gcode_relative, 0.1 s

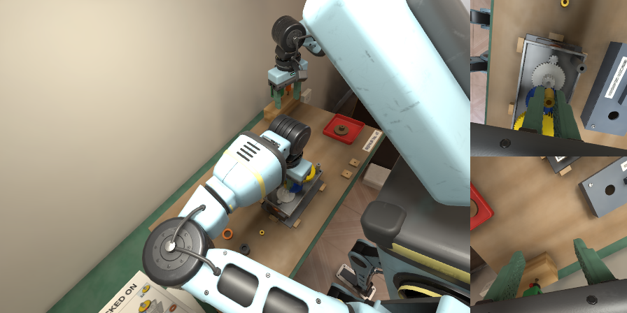R 528 -181 239, -1 1 -100, 32 95 1, 64. L 381 44 151, 1 0 -100, 100 -1 1, 13. Base. Camera 210 320 706, 51 -37 -78, -74 -65 -17

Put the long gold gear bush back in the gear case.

T1 G91 G1 X16.6 Y-15.5 Z4.8 A-0.2 B0.0 C2.2 S64.3
T2 G91 G1 X0.0 Y0.0 Z0.0 A0.0 B0.0 C0.0 S0.0
